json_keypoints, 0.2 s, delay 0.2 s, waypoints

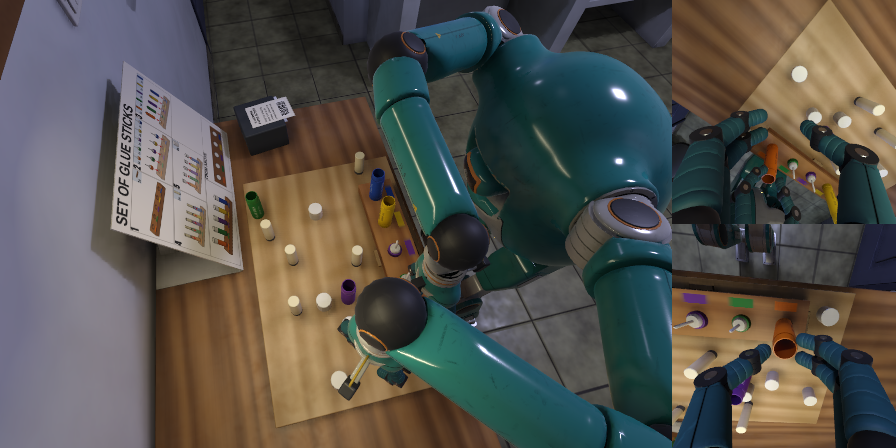R 354 226 127, -1 2 -100, -15 99 2, 26, tips 0 -23 145, 12 21 146, -12 20 147. L 475 300 172, 0 0 -100, 64 -77 0, 35, tips 0 27 145, 12 -26 146, -12 -25 146. Base. Camera 545 392 780, -9 -48 -87, -98 22 -1
{"right": {"points": [355.5, 223.6, 246.9, 357.5, 202.8, 126.5, 350.5, 248.5, 127.4], "thumb": [0.0, -22.8, 145.4], "index": [11.5, 21.1, 146.0], "middle": [-11.5, 19.8, 146.5]}, "left": {"points": [474.1, 300.2, 291.8, 492.3, 278.9, 171.9, 456.8, 321.3, 171.8], "thumb": [0.0, 26.7, 145.2], "index": [11.5, -25.9, 146.0], "middle": [-11.5, -25.4, 146.2]}, "base": [0.0, 0.0, 0.000]}

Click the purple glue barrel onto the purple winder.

{"right": {"points": [365.7, 212.0, 271.9, 368.5, 186.5, 151.4, 360.3, 241.8, 152.5], "thumb": [0.0, -27.5, 145.3], "index": [11.5, 25.9, 146.0], "middle": [-11.5, 26.0, 146.5]}, "left": {"points": [473.6, 299.9, 291.7, 492.0, 278.5, 171.8, 456.2, 321.2, 171.6], "thumb": [0.0, 27.7, 145.1], "index": [11.5, -26.0, 146.0], "middle": [-11.5, -25.5, 146.1]}, "base": [0.0, -0.5, 0.000]}
